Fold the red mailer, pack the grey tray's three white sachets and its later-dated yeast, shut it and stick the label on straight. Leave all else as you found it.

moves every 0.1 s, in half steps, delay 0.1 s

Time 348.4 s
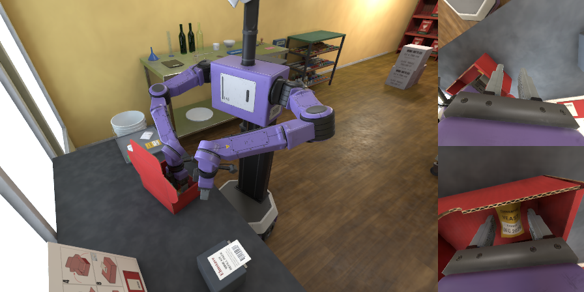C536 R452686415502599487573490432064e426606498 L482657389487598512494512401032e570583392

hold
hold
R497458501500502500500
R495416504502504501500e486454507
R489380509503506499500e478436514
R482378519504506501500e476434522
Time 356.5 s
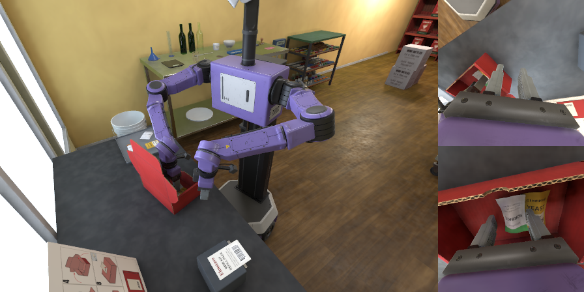C536 R442685422494600494573500432064e423603502 L482657389487598512494512401032e570583392

hold
hold
hold
hold
R501456503500494500500
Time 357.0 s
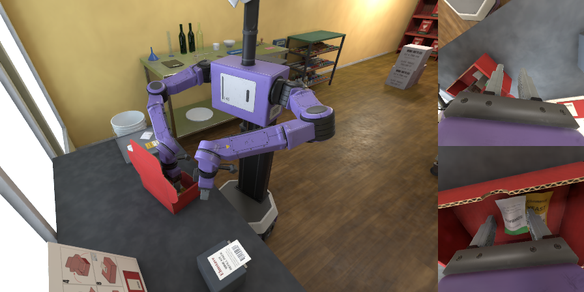C536 R442686422494600493573500432064e423604502 L483657389487598512494512401032e570583392

R503412507503490499500e484458516
R502376516503484499500e477440523
R497374529503482499500e473440533
R479400556503482499500e464452558
R459434586504482498500e455464588
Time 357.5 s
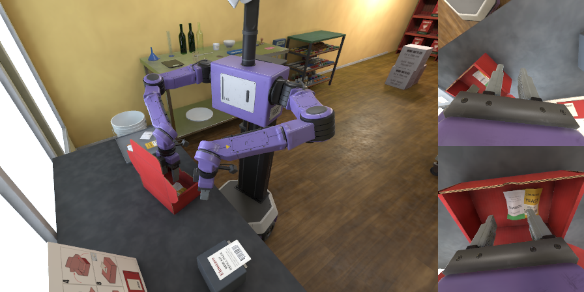C536 R442667425495600494579500439064e420596506 L483657389487598513494512401032e570583392

R444468609504482498500e452482607
R437488619504484498500e456496620
R435494622504484498500e465502624
R436500623503484499500
R436500623503484499500
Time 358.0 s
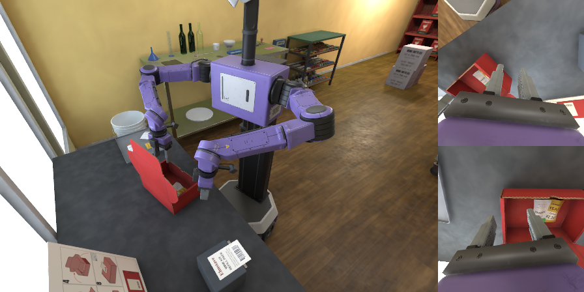C536 R430661448497600495586500449064e411592528 L482657389487598512494512401032e570583392

R436500621503484499500
R435500622504484498500e504506630
R435502622504484498500e512512629
R435502622504484498500
R435500622503484499500
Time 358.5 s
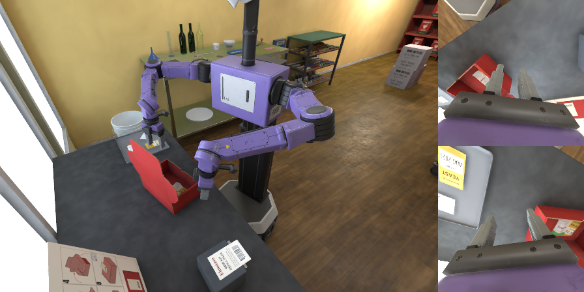C536 R416661474498600496591500459064e410592556 L482657389487598513494512401032e570583392

R435500622503484499500
R435500622503486499500
R435500622503486499500
R436502621503484499500
R436504621504484501500
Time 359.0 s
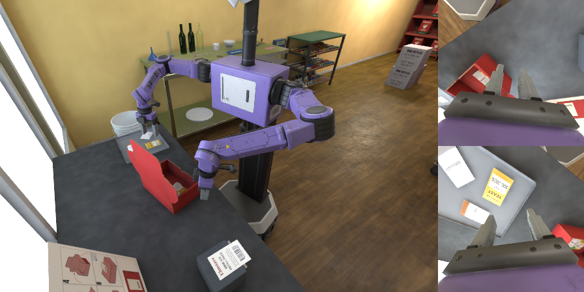C536 R403661499499600497595500470064e418594581 L482657389487598513494512401032e570583392

R436510621504484501503
R439526616504484501500
R442546611503484499500
R448568602504484498500
R453576591503486499500
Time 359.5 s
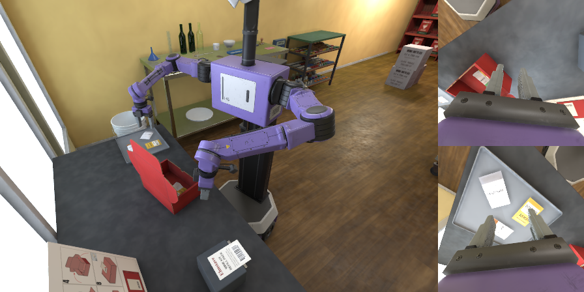C536 R390666524500600499598500481067e430596596 L483657389487598513494512401032e570583392

R468558563503490499500
R485530533
R496508509
hold
hold
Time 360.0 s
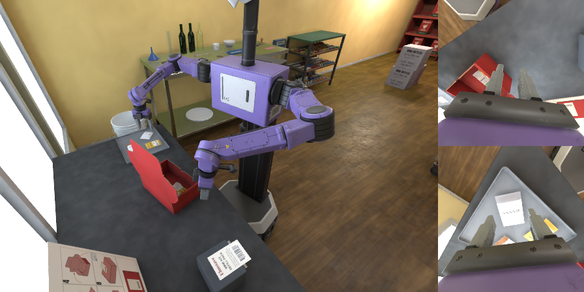C536 R385675534500600500599500487067e433596599 L482657389487598512494512401032e570583392

R500500500
R498516499
R498544496
R497562493
R499562494
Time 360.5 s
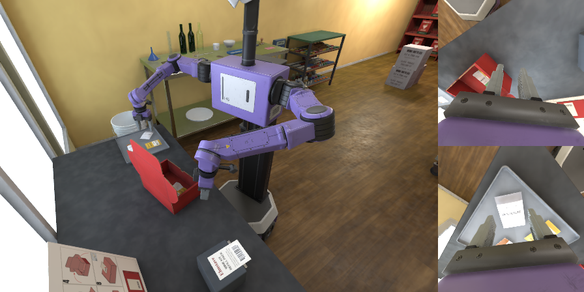C536 R384679534500600500599500487067e432596598 L483657389487598512494512401032e570583392

R499544497
R500524500
hold
hold
hold
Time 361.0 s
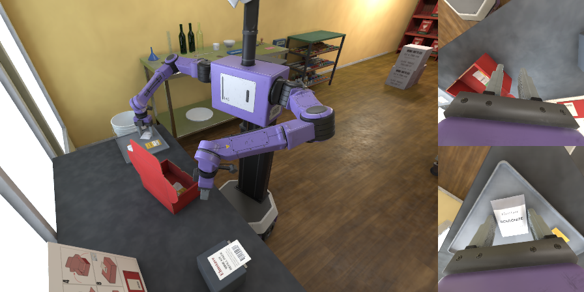C536 R384686534500600500599500487067e429597595 L482657389487598512494512401032e570583392

R500500500500500500460
R500500500500500500460
R500500500500500500473
hold
R501492498
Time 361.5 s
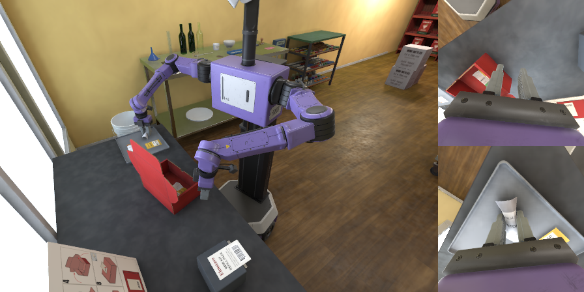C536 R384686534500600500599500487026e429597595 L482657389487598512494512401032e570583392

R502454497
R506410492e520492523
R511380476e517490518
R520382463
R518416466
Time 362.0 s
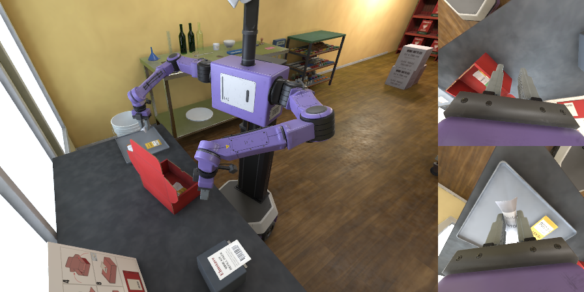C536 R385672531500600500599500487026e432596597 L482657389487598512494512401032e570583392

hold
hold
hold
hold
hold
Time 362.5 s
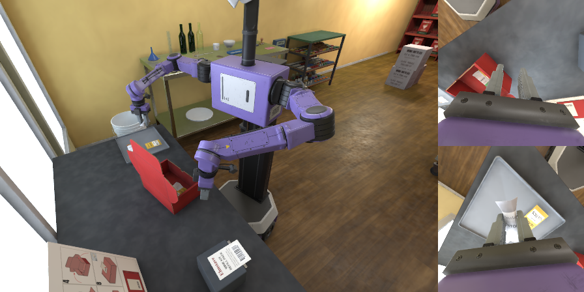C536 R387664528500600500599500487026e432595597 L482657389487598512494512401032e570583392

hold
R518484462499506502500
R536470425497514501500
R551464392496520502500
R558470382497522501500
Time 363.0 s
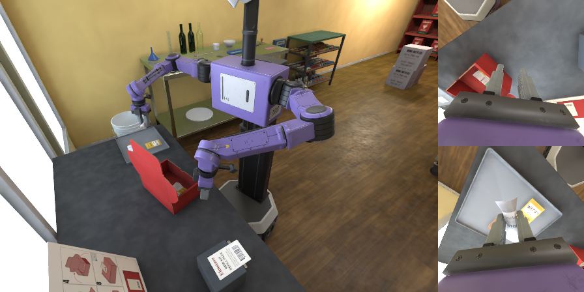C536 R390662521500600499598500482026e430595596 L482657389487598512494512401032e570583392

R560484379497522501500
R561494380497522501500
R560502382497522501500
R560502382496522502500
R559502380496522502500
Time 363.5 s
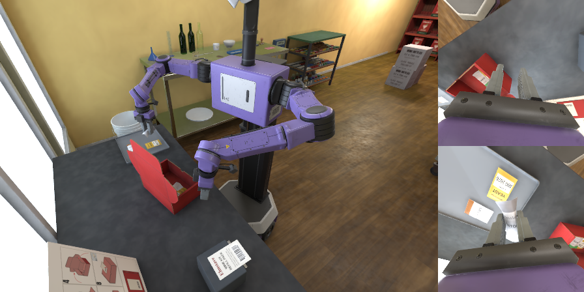C536 R403659495499600498594501466026e418594580 L482657389487598512494512401032e570583392

R560502379496522502500e460496391
R561502380497522501500e465500383
R561502380496522499500
R561502380494522501500
R561504380494522501500
